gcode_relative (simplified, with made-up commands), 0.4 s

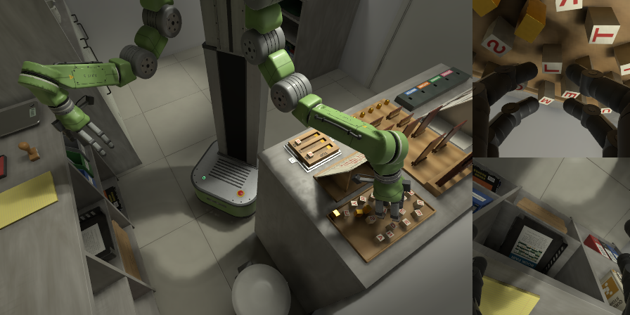R 503 -251 120, 0 0 -100, 0 100 0, 126, tips 18 -74 147, 18 74 147, -18 74 147, -18 -74 147. L 280 707 49, 3 45 -89, -100 7 0, 24, tips 18 20 147, 18 -20 147, -18 -19 146, -18 20 146. Base. Camera 750 458 736, -52 -30 -80, -45 89 -4

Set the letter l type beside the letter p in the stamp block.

T2 G91 G1 X0.4 Y-0.2 Z-5.4 A0.0 B0.0 C0.0 S15.8
T2 M100 (thumb) 0.0 -5.3 -0.1
T2 M100 (index) 0.0 4.9 0.4
T2 M100 (middle) 0.0 3.6 0.1
T2 M100 (ring) 0.0 -3.3 0.1
